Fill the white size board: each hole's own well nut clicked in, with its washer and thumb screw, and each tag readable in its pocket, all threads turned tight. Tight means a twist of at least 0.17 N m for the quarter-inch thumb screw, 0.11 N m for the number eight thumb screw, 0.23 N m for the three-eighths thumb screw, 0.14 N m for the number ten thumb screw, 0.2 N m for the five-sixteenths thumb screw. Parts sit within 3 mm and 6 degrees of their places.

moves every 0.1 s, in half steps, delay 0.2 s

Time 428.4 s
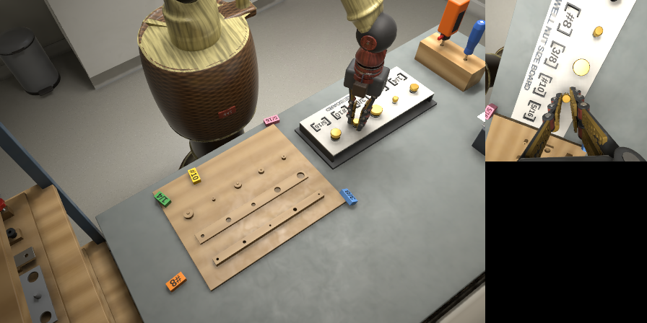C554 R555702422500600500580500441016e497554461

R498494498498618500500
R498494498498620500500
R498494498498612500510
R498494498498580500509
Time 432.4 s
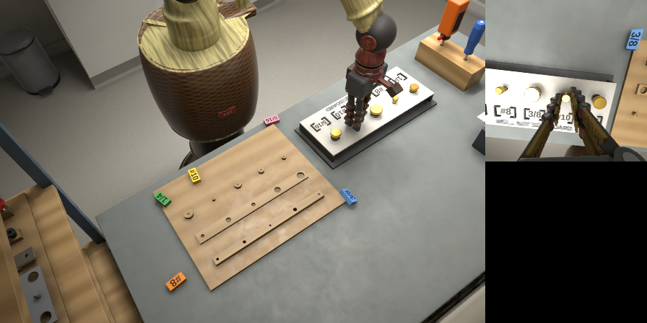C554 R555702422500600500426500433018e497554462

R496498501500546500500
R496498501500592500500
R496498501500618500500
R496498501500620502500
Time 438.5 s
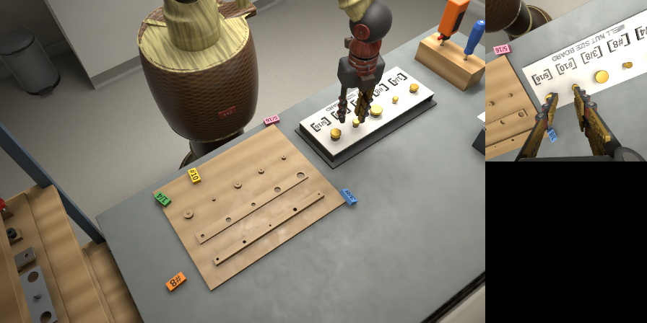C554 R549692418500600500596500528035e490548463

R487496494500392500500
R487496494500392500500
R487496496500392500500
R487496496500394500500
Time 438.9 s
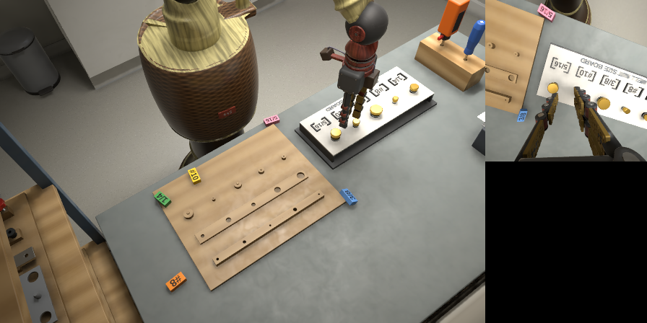C554 R547692417500600500551500586035e489548463

R487498496500394500500
R487498494500394498500
R489498496500392498500
R487496496500392500500
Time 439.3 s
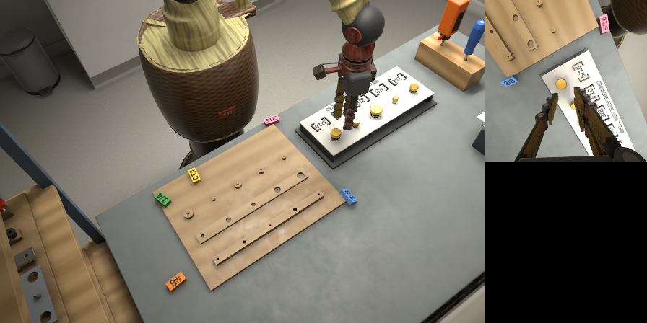C554 R545692416500600500479500598035e488547462

R487496496500394500500
R487496494500394500500
R487498494500394498500
R487498496500394500500
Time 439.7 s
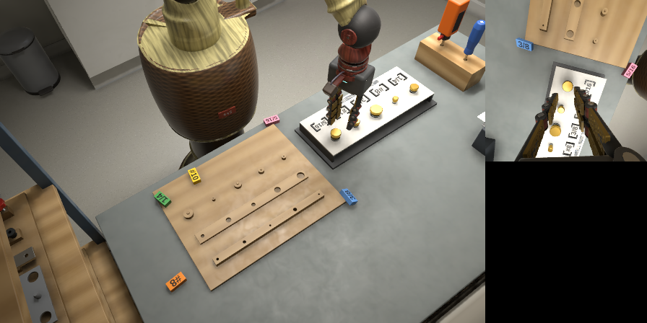C554 R543692415500600500418500558035e487547462

R487500496500398500500
R489502496500404500500
R491508495500420498500
R491514497500436498500
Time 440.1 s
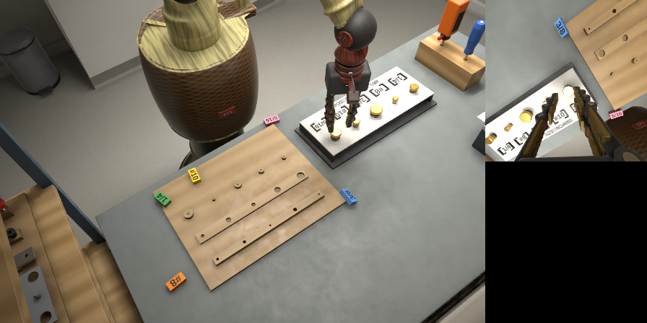C554 R541692413500600500401500489035e486547461

R492520499500454500500
R494522499500470500500
R498522500500484500500
R498518500
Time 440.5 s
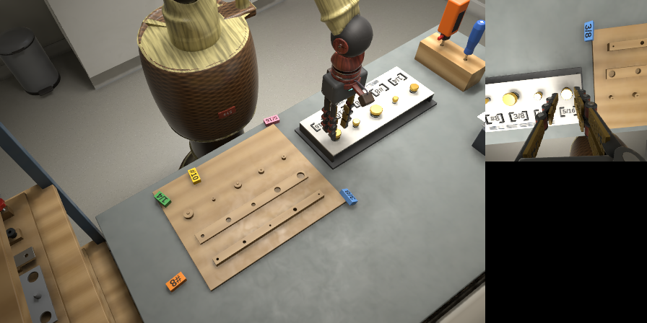C554 R540696413500600500414500450035e487548460

R498514502
R496508501500502500465
hold
R496498501
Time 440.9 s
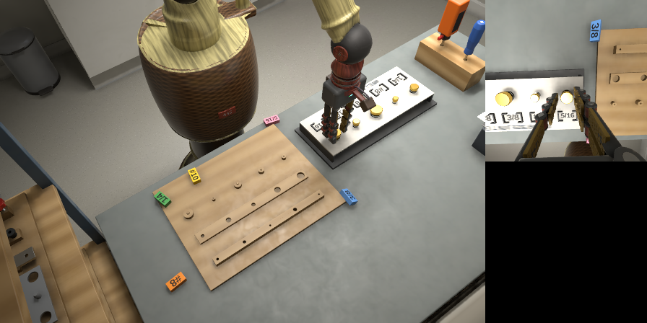C554 R540700413500600500416500446035e489551458

hold
hold
hold
hold
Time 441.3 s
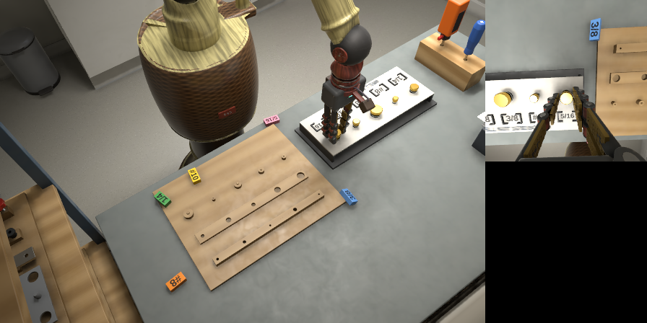C554 R540701413500600500416500446027e489551457

hold
hold
hold
R498498502500544498500
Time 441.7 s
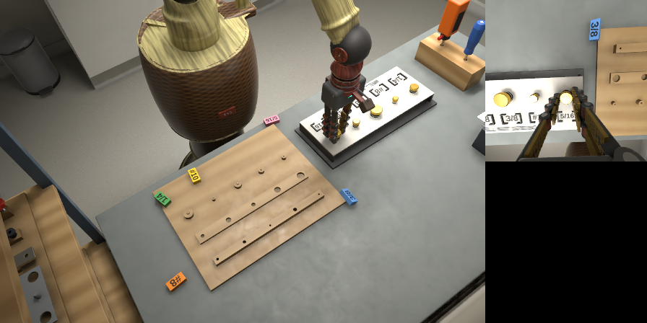C554 R540701413500600500416500446026e489551457

R498498502500590500500
R498498502500616500500
R498496502500618500500
R498496502500618500500
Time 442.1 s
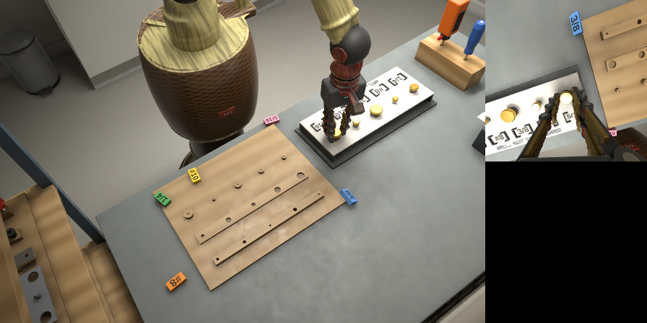C554 R540701413500600500402500482026e489551458

R498496502500618500500
R498496502500618500500
R498496502500618502500
R498496502500620502500
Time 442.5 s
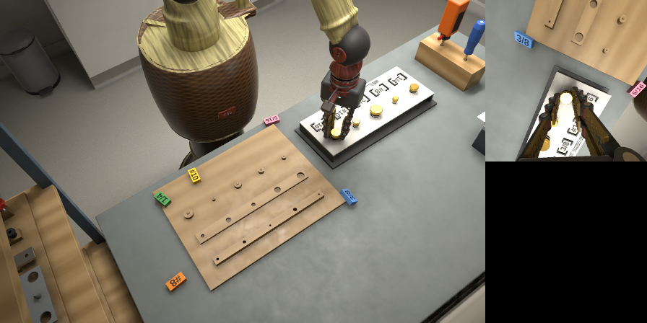C554 R540701412501600500420500560026e489551458

R498496502500620500500
R498496502502618500500
R498496502502618500500
R498496502500618500500
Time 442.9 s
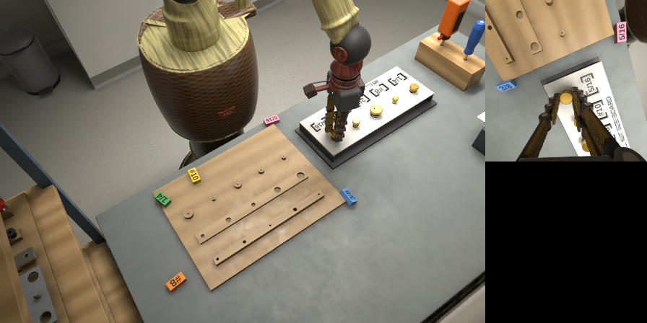C554 R540701412500600500489500599026e489551458

R498496502500618500500
R498496502500618500500
R498496502500620500500
R498496502500620500500
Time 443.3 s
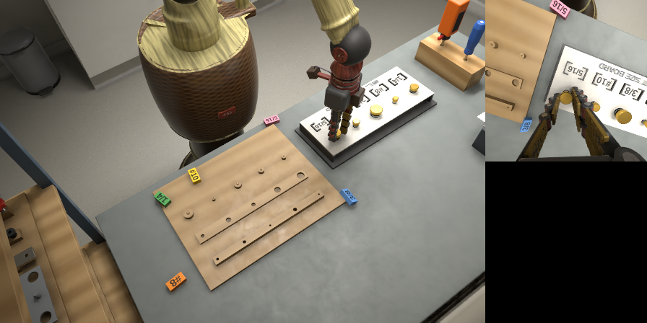C554 R540701412500600500565500576026e489551458

R498496502500618500500
R498496502500618500500
R498496502500618500500
R498496502500618500500
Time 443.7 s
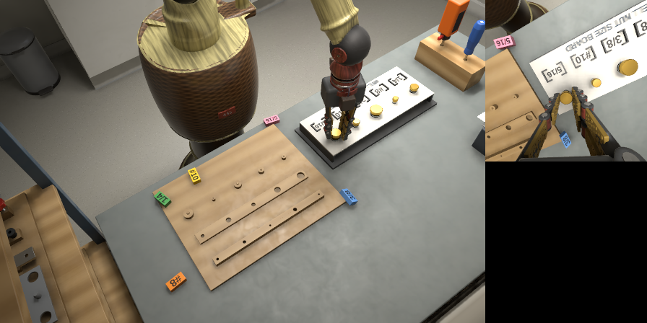C554 R540701412500600500600500505026e489551458

R498496502500618500500
R500496502500618500500
R500496502500618500500
R500496502500618500500
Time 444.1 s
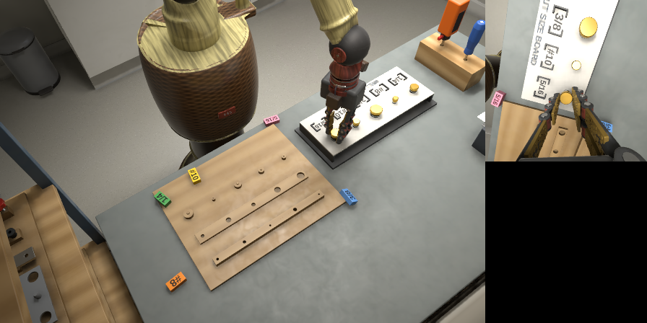C554 R540701412500600500572500430026e489551458

R500496502502620500500
R500494502502620500500
R498494502500612500510
R498494502500578500509
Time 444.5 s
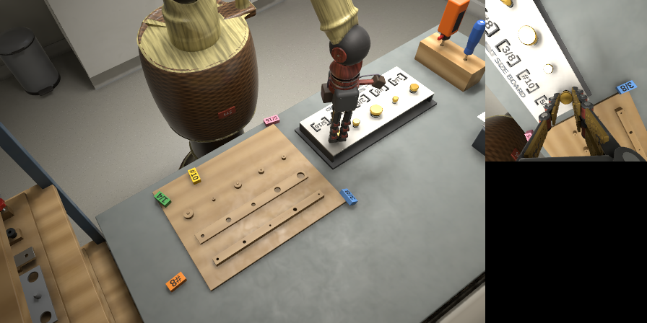C554 R540701413500600500498500400026e489551458

R498494502500542500500
R498494502502516500500
R498494502502498500500
R498496500500456500500
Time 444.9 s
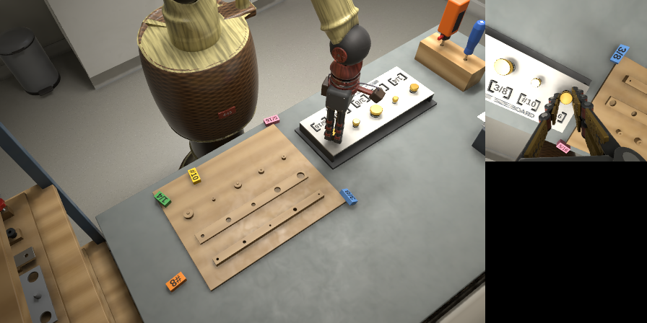C554 R540701413500600500452500412027e489551458

R498498498500412498500
R498498500500386498500
R496496501500382500500
R496496503500382500500
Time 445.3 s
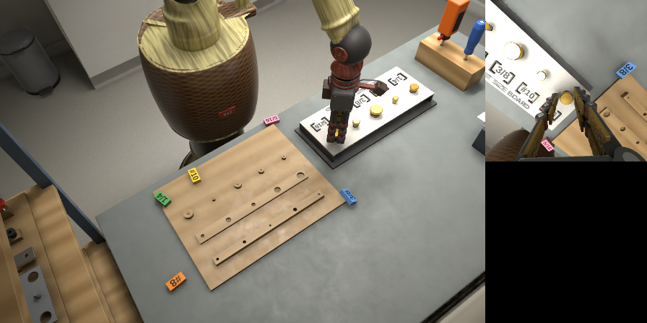C554 R540701413500600500489500401035e489551458

R498496500500382500500
R498498500500382498500
R496496501500380498500
R496496501500382500500
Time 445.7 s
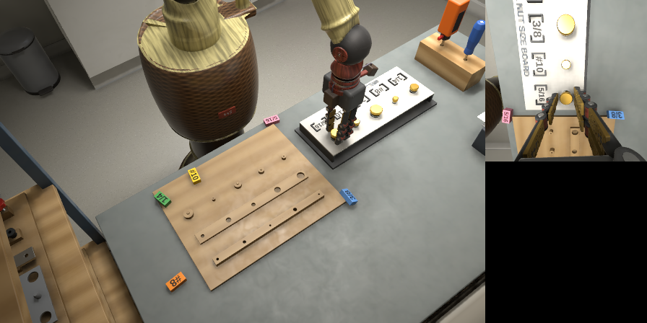C554 R540701413500600500565500424035e489551458

R496496501500382500500
R498498500500382500500
R498496500500382500500
R498496500500382500500
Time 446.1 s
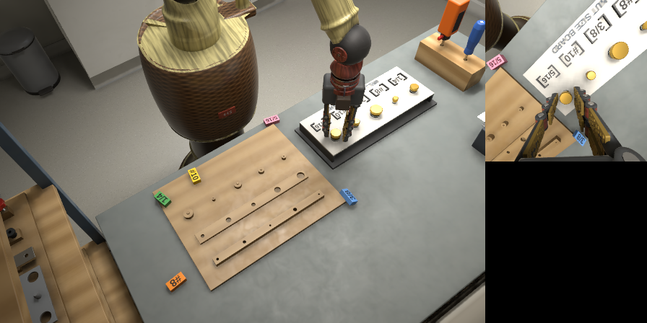C554 R540701413500600500600500497035e489551458

R498496502500382500500
R496498503500382498500
R498496500500380498500
R496496501500382500500
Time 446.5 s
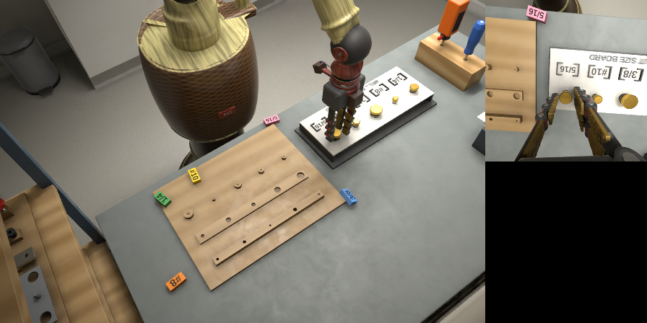C554 R540701413500600500570500571035e489551458

R498496500500382500500
R498498500500382500500
R498496500500382500500
R496496501500382500500
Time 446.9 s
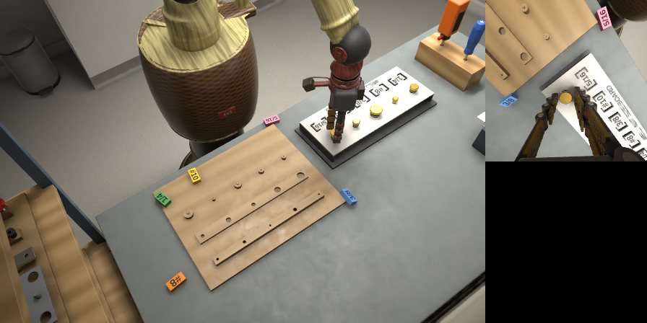C554 R540701413500600500495500600035e489551458

R498496502500382498500
R498496500500382498500
R498496500500382498500
R496496501500380500500
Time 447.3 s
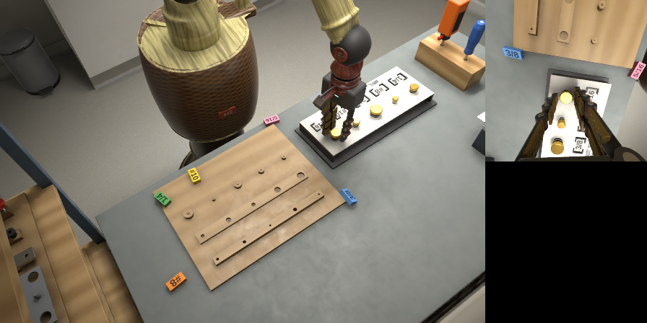C554 R540701413500600500423500564035e489551458

R496498503500380500500
R498498502500382500500
R498496500500388498465
R498496500500422498500
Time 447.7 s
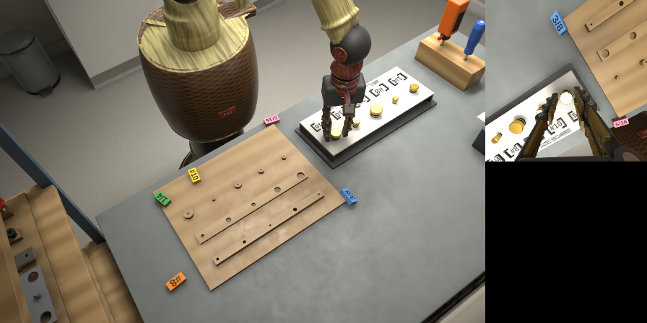C554 R540701413500600500401500487035e489551458

R496496501500458500500
hold
R498498500500496500500
hold
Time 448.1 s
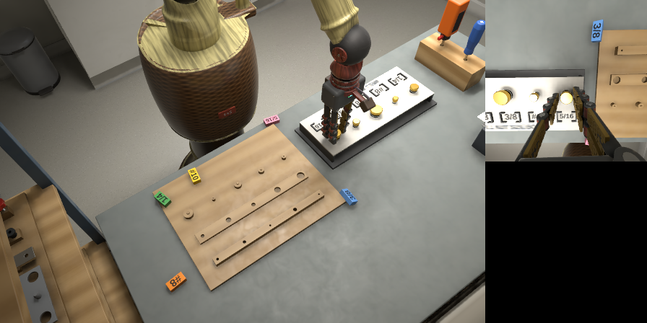C554 R540701413500600500418500442029e489551458

hold
R498498500500546500500
R498498500500592500500
R498498500500616500500
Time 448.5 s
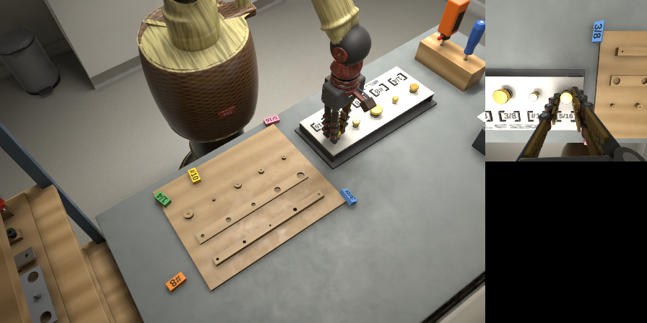C554 R540701413500600500418500443026e489551458

R498498500500618500500
R498498502500618500500
R498498502500618500500
R498498502500618500500
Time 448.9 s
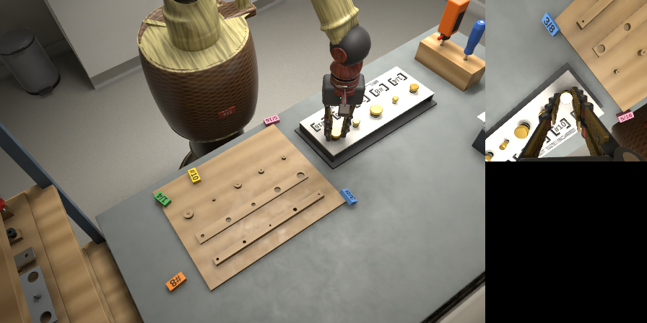C554 R540701413500600500402500519026e489551458

R498498502500618502500
R498498502500618502500
R498498502500618500500
R498498502500620500500
